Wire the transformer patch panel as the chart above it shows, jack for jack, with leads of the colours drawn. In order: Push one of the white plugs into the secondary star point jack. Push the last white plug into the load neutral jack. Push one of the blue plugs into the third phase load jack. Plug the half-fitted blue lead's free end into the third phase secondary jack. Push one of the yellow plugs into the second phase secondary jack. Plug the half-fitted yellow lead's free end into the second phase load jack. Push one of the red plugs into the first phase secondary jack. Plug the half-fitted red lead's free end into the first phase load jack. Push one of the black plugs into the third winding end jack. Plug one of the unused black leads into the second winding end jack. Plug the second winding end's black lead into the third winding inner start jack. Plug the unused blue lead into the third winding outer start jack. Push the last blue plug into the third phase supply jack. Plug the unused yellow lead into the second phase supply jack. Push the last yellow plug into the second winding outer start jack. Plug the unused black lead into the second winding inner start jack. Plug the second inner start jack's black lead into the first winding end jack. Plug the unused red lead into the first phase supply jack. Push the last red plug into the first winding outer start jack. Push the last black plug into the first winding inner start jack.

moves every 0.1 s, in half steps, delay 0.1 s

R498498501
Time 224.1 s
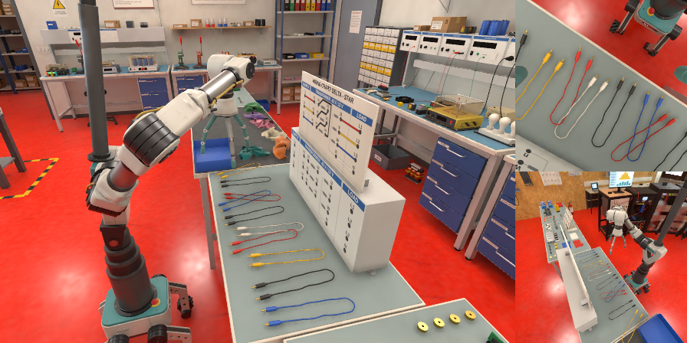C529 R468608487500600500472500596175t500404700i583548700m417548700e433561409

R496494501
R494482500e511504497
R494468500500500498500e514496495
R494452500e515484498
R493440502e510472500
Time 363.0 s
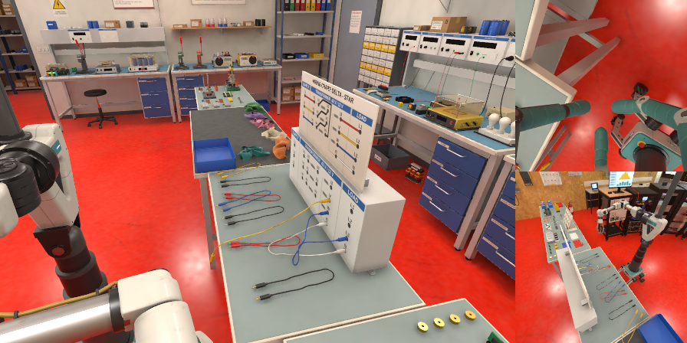C529 R468667339507593535403515479028t500480699i518510699m482510699e373583297

R505506528498514508500
R506508532498518510500
R509510537497520512500
R510512542497524514500
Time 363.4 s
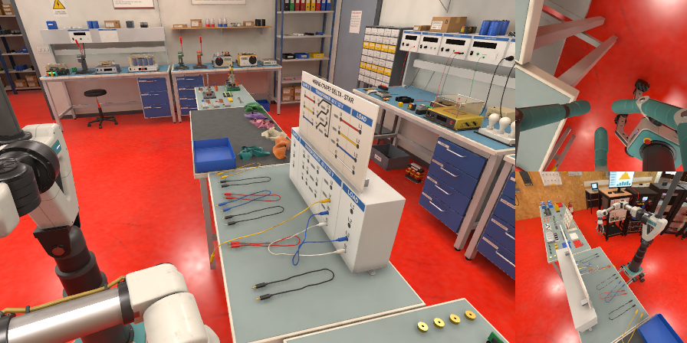C529 R469669343505594534402510486028t500480699i518510699m482510699e377583298

R511512548497526514500
R510512552496530516500
R510512558494532515500
R511514563494534517500
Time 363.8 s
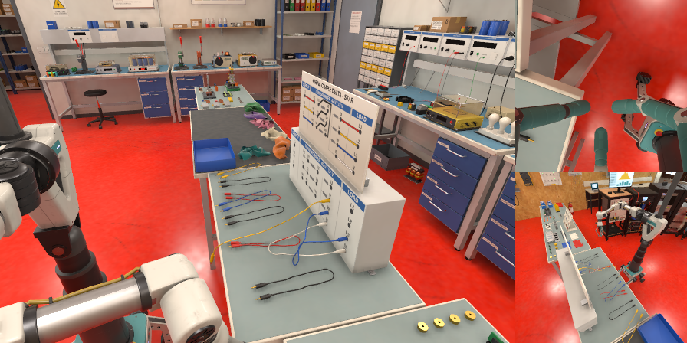C529 R471671350502595532400502500028t500480699i518510699m482510699e383584299

R510514566492536516500
R509516570492538516500
R509516572490542516500
R510516577490544514500e560504525
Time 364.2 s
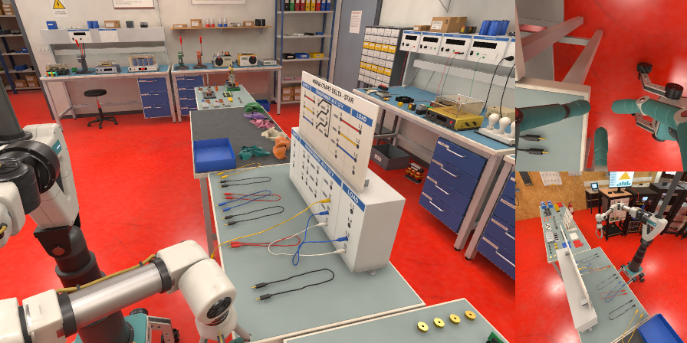C529 R473674359499596527402493520028t500480699i518510699m482510699e391585302

R509516581490546514500e561502530
R508514584488548514500e560500532
R503514587488552514500e563504536
R501514589487554511500e563502538
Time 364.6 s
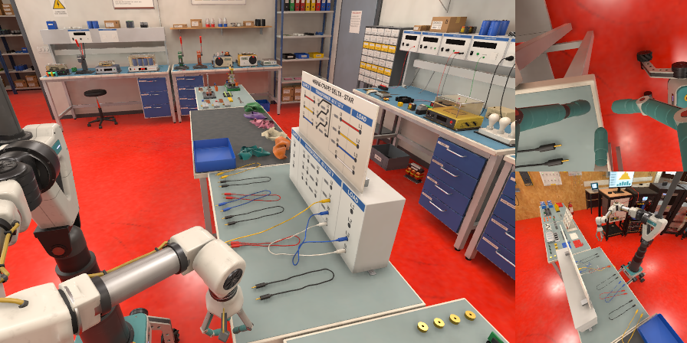C529 R474677372497597523411487544028t500480699i518510699m482510699e401586307

R500514593487554511500
R497514594487556509500
R495512596488556507500
R492512597488558505500e563502553
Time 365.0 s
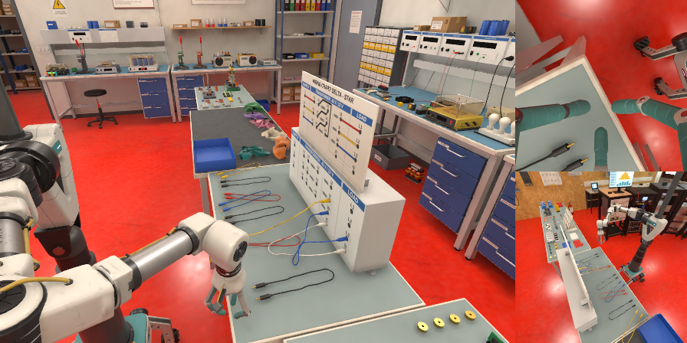C529 R475680386496599516430485570028t500480699i518510699m482510699e412587314

R488512598489558503500e561502554
R486510598489560501500e558500556
R484510597490560500500e556500557
R482508598490562498500e557496562
